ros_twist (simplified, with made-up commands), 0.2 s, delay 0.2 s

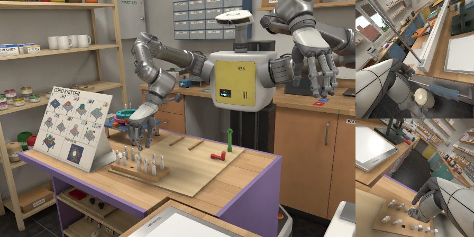R 771 -30 968, 2 -2 -100, 98 -21 3, 4, tips 16 36 134, 17 65 135, 7 47 80, -11 43 71. L 682 465 1195, 0 0 -100, -72 -69 0, 104, tips 9 10 133, 25 -112 135, 7 -113 135, -11 -113 131. Base. Camera 1480 651 1362, -77 -57 -30, -58 81 -5

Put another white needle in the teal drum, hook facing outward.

right_twist: {linear: {x: 0.010, y: 0.012, z: -0.008}, angular: {x: -0.02, y: -0.01, z: 0.15}}
right_gripper: {position: 0.004}
right_thumb: {thumb_x: 0.000, thumb_y: 0.000, thumb_z: 0.000}
right_index: {index_x: 0.000, index_y: 0.000, index_z: 0.000}
right_middle: {middle_x: 0.000, middle_y: 0.000, middle_z: 0.000}
right_ring: {ring_x: 0.000, ring_y: 0.000, ring_z: 0.000}
left_twist: {linear: {x: 0.000, y: 0.000, z: 0.000}, angular: {x: 0.00, y: 0.00, z: 0.00}}
left_gripper: {position: 0.104}
left_thumb: {thumb_x: 0.000, thumb_y: 0.000, thumb_z: 0.000}
left_index: {index_x: 0.000, index_y: 0.000, index_z: 0.000}
left_middle: {middle_x: 0.000, middle_y: 0.000, middle_z: 0.000}
left_ring: {ring_x: 0.000, ring_y: 0.000, ring_z: 0.000}
cmd_vel: {linear: {x: 0.000, y: 0.000}, angular: {z: 0.00}}
